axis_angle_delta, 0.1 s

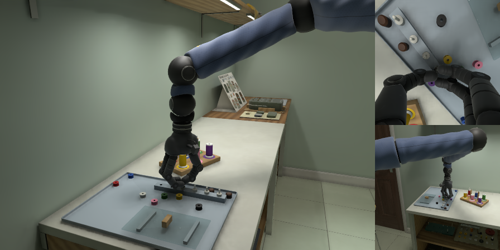R 730 -452 34, 2 2 -100, 63 78 3, 0, tips 0 -11 158, 15 9 160, -15 5 159. Base. Camera 408 299 450, 36 -90 -26, -93 -37 -1

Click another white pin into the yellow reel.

position: 0.0 0.0 0.7; gripper: 0.0; thumb: 0.0 0.2 -0.1; index: 0.0 -0.2 -0.1; middle: 0.0 0.0 0.0
